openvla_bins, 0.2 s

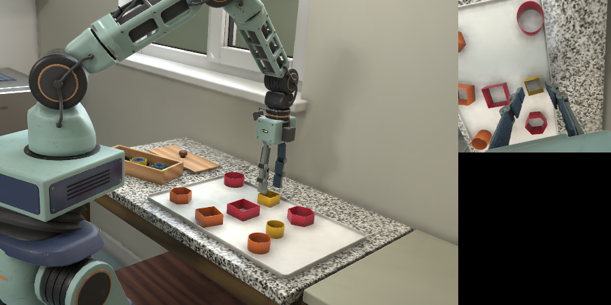R 112 81 1373, -7 95 31, 66 -19 73, 54. Base. Camera 557, 6 -95 -31

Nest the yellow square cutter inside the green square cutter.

127 136 130 128 128 128 101 128 128 128
